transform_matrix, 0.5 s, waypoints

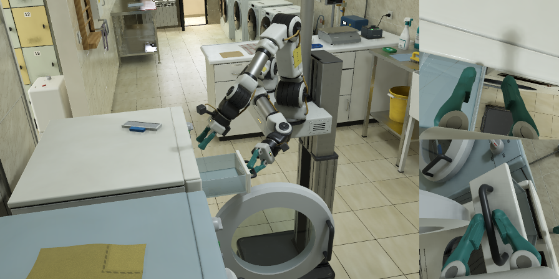R 290 471 1121, 73 61 -30, 38 0 93, 9. L 443 398 1203, 66 -1 -75, -1 -100 0, 36. Camera 572 1564 1798, -12 -89 -45, -99 16 -5
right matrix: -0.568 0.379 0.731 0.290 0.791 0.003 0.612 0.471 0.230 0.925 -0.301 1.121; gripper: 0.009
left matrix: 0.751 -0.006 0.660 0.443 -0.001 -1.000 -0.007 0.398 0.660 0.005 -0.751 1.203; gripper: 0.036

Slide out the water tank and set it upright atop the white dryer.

right matrix: -0.668 0.381 0.639 0.289 0.693 0.004 0.721 0.471 0.272 0.925 -0.267 1.121; gripper: 0.000
left matrix: 0.751 -0.006 0.660 0.442 -0.001 -1.000 -0.008 0.397 0.660 0.006 -0.751 1.143
